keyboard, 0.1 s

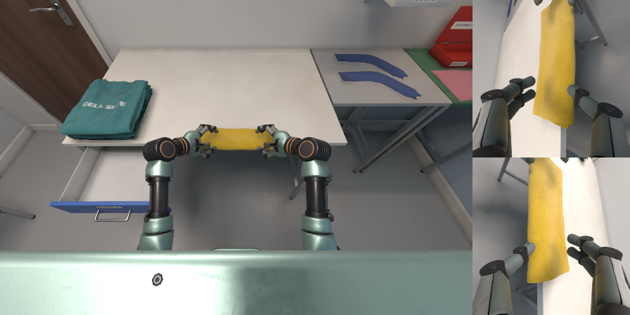R 95 558 429, -53 59 61, 0 -72 69, 50, tips 0 -34 146, 12 33 147, -12 33 147. L -90 558 429, 53 58 62, 0 73 -68, 50, tips 0 34 146, 12 -33 147, -12 -33 147. Base. Head 0 58. Camera 1409, 0 85 53, 100 0 0

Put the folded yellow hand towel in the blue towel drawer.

R> a1 f4 s5 i2 z3 index 0 2 0 L> d1 f4 s4 i2 z3 thumb 0 1 0 index 0 -2 0
